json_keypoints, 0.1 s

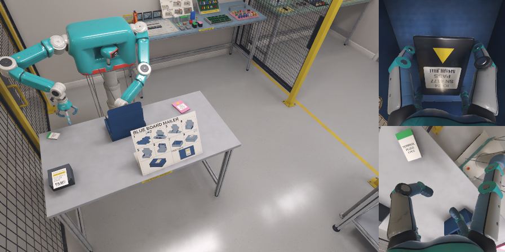R 340 -352 1003, 1 -1 -100, 4 100 -1, 46, tips 0 -29 111, 96 0 109, 0 30 111, -95 0 110. L 459 -23 870, -1 0 -100, 70 71 0, 126, tips 0 73 123, 65 0 125, 0 -70 123, -67 0 124. Base. Camera 1692 -203 2185, -59 34 -74, 44 89 5
{"right": {"points": [338.2, -351.4, 1122.9, 338.5, -385.3, 1003.2, 340.8, -319.4, 1002.7], "thumb": [0.0, -29.4, 111.0], "index": [95.7, 0.0, 109.1], "middle": [0.0, 30.0, 111.1], "ring": [-94.9, 0.0, 109.7]}, "left": {"points": [459.8, -23.2, 989.9, 510.4, 28.9, 869.6, 407.6, -75.0, 870.2], "thumb": [0.0, 72.9, 122.5], "index": [64.8, 0.0, 124.5], "middle": [0.0, -70.0, 123.4], "ring": [-66.6, 0.0, 123.9]}, "base": [0.0, 0.0, 0.000]}

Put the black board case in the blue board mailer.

{"right": {"points": [338.2, -351.4, 1122.9, 338.6, -385.3, 1003.2, 340.9, -319.4, 1002.7], "thumb": [0.0, -30.1, 111.2], "index": [97.0, 0.0, 107.7], "middle": [0.0, 30.4, 110.7], "ring": [-97.5, 0.0, 107.1]}, "left": {"points": [459.6, -23.3, 990.2, 510.2, 28.7, 869.9, 407.4, -75.1, 870.5], "thumb": [0.0, 75.0, 122.5], "index": [67.2, 0.0, 124.5], "middle": [0.0, -72.4, 123.4], "ring": [-68.9, 0.0, 123.9]}, "base": [0.1, 0.0, 0.000]}
